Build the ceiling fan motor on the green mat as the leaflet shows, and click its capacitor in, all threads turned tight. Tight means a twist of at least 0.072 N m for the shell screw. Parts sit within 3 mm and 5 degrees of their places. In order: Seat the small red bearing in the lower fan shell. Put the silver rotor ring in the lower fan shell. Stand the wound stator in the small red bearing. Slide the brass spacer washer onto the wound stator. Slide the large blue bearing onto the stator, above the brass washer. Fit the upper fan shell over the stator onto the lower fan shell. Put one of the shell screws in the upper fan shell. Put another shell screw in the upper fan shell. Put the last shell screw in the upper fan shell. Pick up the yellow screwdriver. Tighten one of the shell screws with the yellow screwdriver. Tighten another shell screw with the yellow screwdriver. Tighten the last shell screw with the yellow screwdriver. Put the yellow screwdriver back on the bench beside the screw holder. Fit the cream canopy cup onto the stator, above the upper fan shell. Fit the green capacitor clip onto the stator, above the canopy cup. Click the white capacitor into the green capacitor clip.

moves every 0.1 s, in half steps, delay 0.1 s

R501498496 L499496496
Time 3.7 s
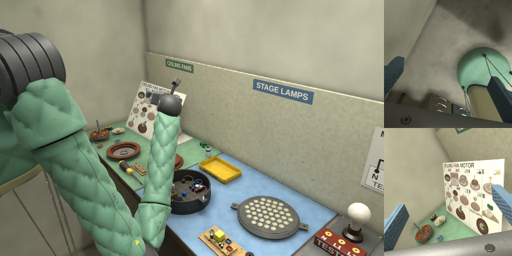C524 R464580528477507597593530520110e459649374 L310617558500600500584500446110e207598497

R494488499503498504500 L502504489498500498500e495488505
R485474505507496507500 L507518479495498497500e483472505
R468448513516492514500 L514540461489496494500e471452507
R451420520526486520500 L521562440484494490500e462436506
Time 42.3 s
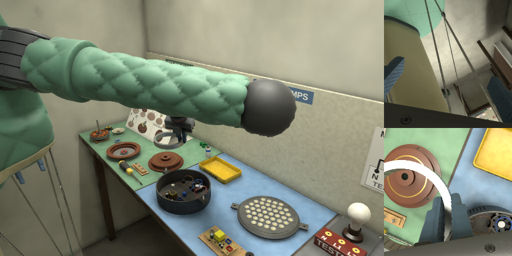C524 R483625508505594535596505473010e533542377 L313669509549574454586450510110e198612446

R413494577503474504500e510536610
R415494574500476502500e506534611
R414494571500476502500
R414494571502476502500
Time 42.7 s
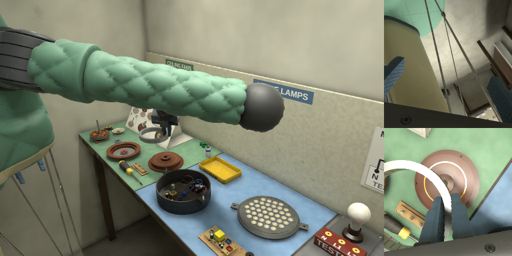C524 R465625524498594535599506490010e535550400 L313669509549574454586450510110e198612446

R412496571503476504500
R414494569500476502500
R410494569500476502500
R412494567500476502500
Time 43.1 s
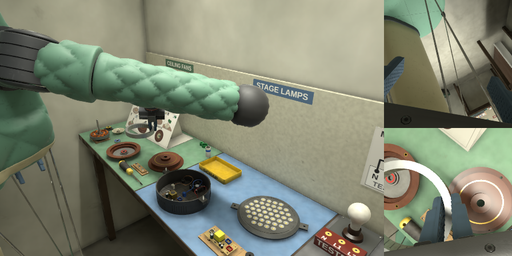C524 R447625540491594534599506509010e533557423 L313669509549574454586450510110e198612446

R415498564501478504500
R419502562501478504500
R429518552500482502500
R444534541502484502500
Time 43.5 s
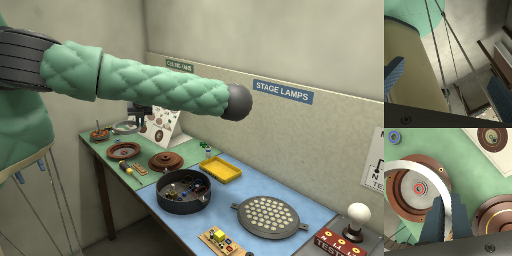C524 R429627554485594532597507525010e527562445 L313669510549574454586450510110e198612446

R465556524502490502500
R480572513500494502500
R490580504
R498574498
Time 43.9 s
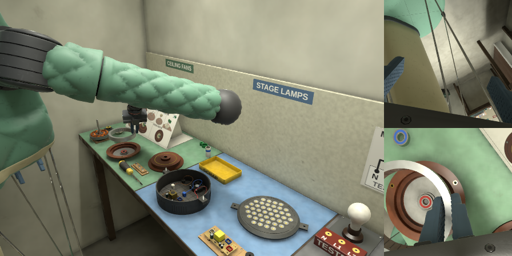C524 R422640559483594531595507531010e521570455 L313669509549574454586450510110e198612446

R501552496
R499526494
R501506496
hold
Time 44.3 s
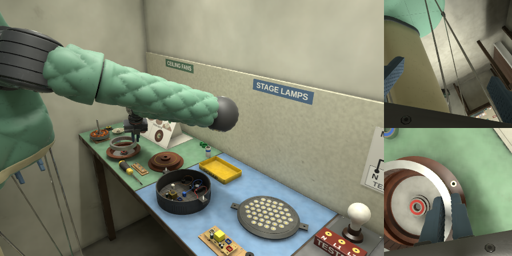C524 R422651559483593531595507531010e519575455 L313669509549574454586450510110e198612446

hold
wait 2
R499496496498500502500
R501494494
R501494494
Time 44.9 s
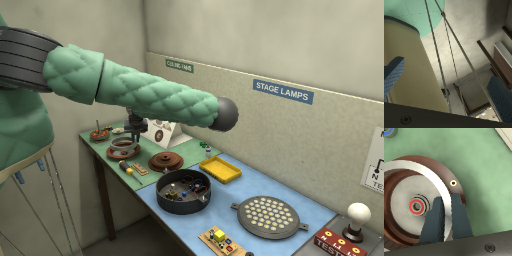C524 R422651559483594531595507531010e519576455 L313669509549574454586450510110e198612446

hold
hold
R499498496
R499500496500500500500
R499502494502500498500
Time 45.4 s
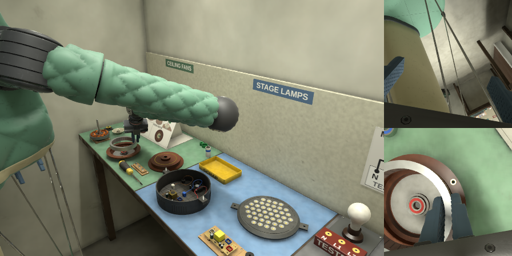C524 R422651558483594531595507531010e519576454 L313669509549574454586450510110e198612446

R499504494501500496500
R499508492501500496500
R499512494502500498500
R499514494
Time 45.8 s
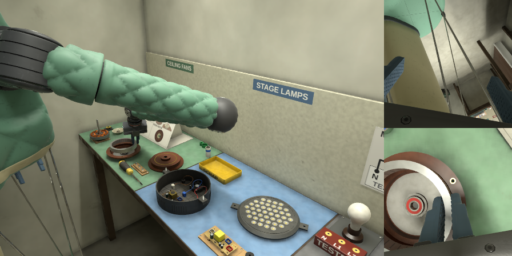C524 R422653558486594531595503531010e518577455 L313669509549574454586450510110e198612446

R499516496500500500500
R499514496
R499510496
hold
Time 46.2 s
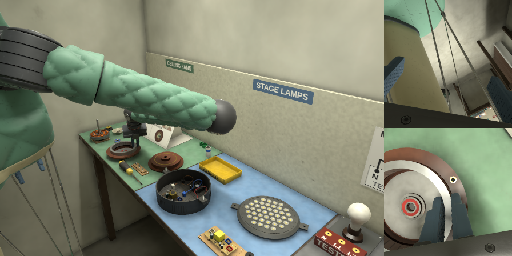C524 R422657558488594532595502531010e517578455 L313669509549574454586450510110e198612446

R502496498
hold
hold
R502498498500500500512
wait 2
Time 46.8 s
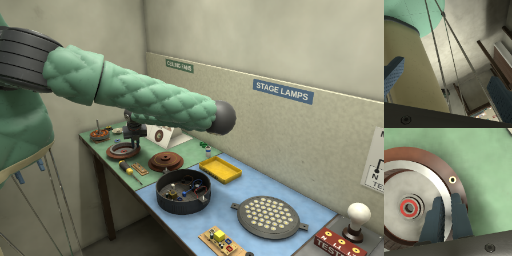C524 R422658558488594532595502531010e517579455 L313669509549574454586450510110e198612446

hold
hold
R499492496
R499480496500500500516
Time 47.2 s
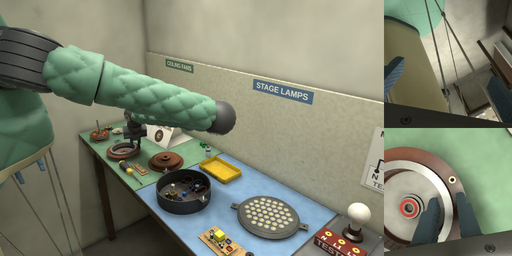C524 R422658558488594532595502531022e517579455 L313669509549574454586450510110e198612446

R500462498
R500448498
R499440496
R502442498
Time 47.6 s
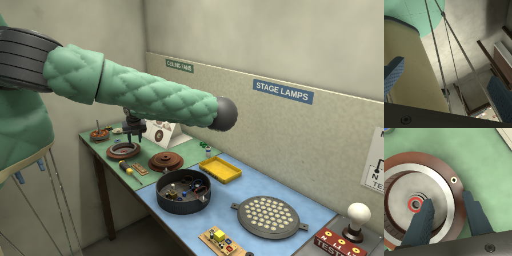C524 R422650558488594532595502531038e519576456 L313669510549574454586450510110e198612446

R500454498
R500472498
R500486498
hold
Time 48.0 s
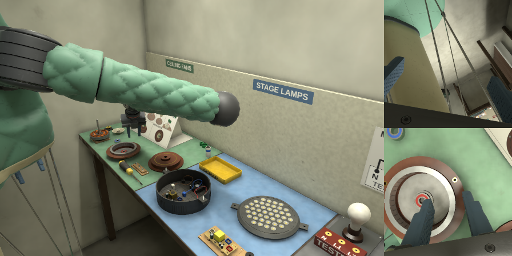C524 R422642558488594532595502531038e520572456 L313669509549574454586450510110e198612446

hold
hold
R490490504
R477482510
R457472523502502500500
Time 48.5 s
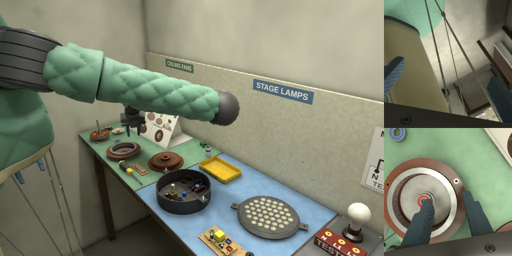C524 R420641559488594532595502531038e520571457 L313669509549574454586450510110e198612446

R441466536502504500500
R426462544500504500500
R420466547500504498500
R417474550502506498500
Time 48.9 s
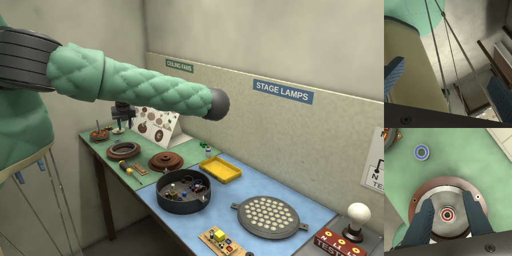C524 R407634566489594532596502529038e514572469 L313669510549574454586450510110e198612446

R415480550502506500500
R417486550
R413488550502504500500
R413490550502506500500
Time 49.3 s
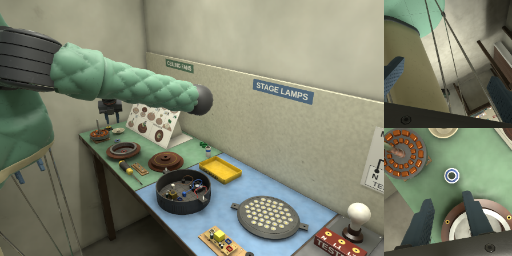C524 R389631578490594533597501526038e501574487 L313669510549574454586450510110e198612446

R413488550500506500500
R419482550500504500500
R428480544502504498500
R446484531
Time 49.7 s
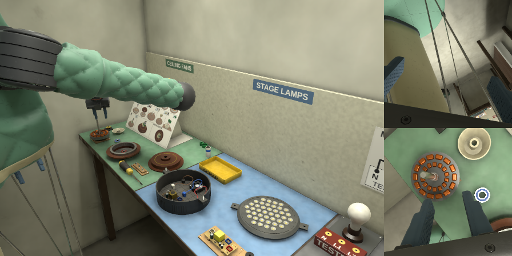C524 R371629589492594533598501522038e485575503 L313669510549574454586450510110e198612446

R466488518502502500500
R487492506
hold
hold
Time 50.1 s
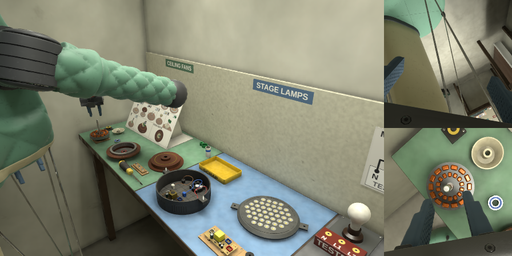C524 R364627592493594534598500520038e477574510 L313669509549574454586450510110e198612446

hold
R500502498
R498506500
R498514502
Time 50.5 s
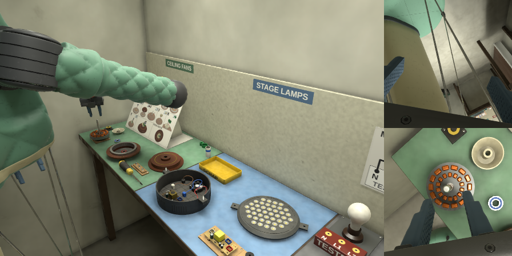C524 R364628593493594534598500520038e477575510 L313669509549574454586450510110e198612446

R499522504
R499528504
R499528504
R499528506
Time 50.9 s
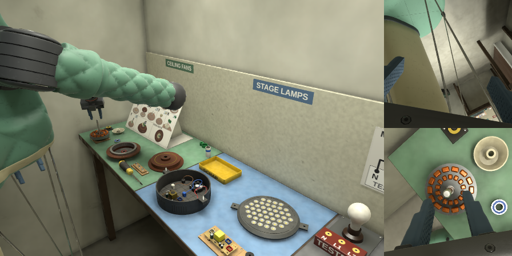C524 R364633594493594534598500520038e476577510 L313669510549574454586450510110e198612446

R499524506
R499524504
R499524504
R499524504
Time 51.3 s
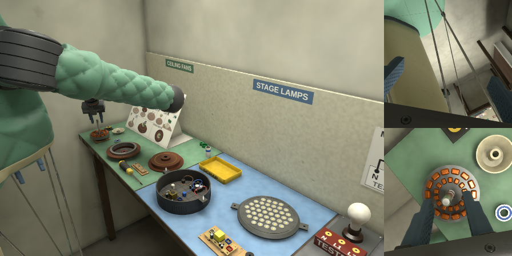C524 R364639596493594534598500520038e474579509 L313669510549574454586450510110e198612446

R498522502
R500518500
R502510500
R502502500
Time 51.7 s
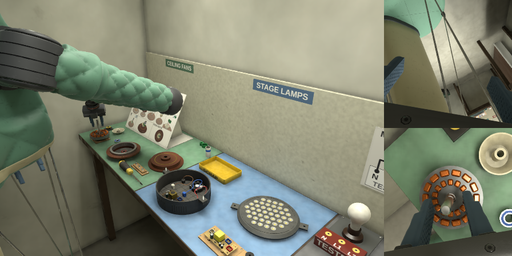C524 R363644597493594534598500520038e472582509 L313669510549574454586450510110e198612446

hold
R500496498500500500462
hold
hold
hold
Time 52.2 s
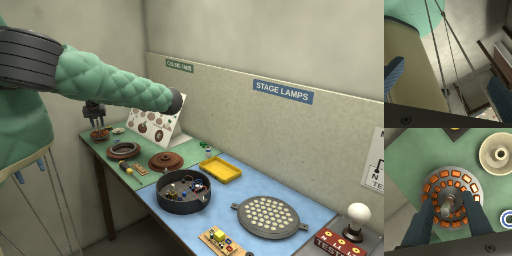C524 R363645597493594534598500520037e472582509 L313669509549574454586450510110e198612446

hold
hold
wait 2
R502486498
R502474498
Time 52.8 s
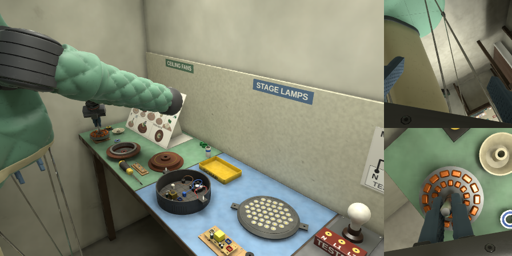C524 R363645597493594534598500520011e472582509 L313669510549574454586450510110e198612446

R505450493
R510434484
R532432462502506500500
R552444443502508502500
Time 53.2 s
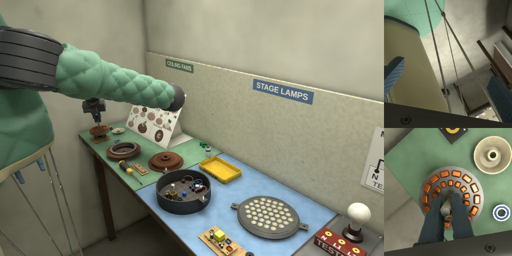C524 R365636595493594533598500520011e475578509 L313669510549574454586450510110e198612446

R570458430500510502500
R573472425500512500500
R575480425500512500500e563504435
R575488423502512500500e564506429
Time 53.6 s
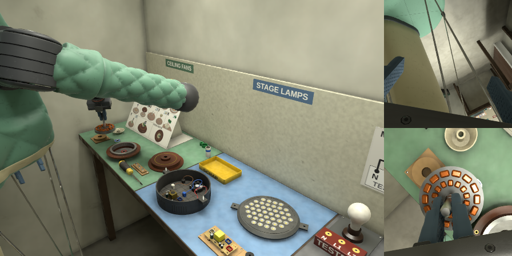C524 R379629581496594534599500512011e488575500 L313669509549574454586450510110e198612446

R576494421502512500500
R574498421500512500500
R575504423500512500500
R573510423500512500500
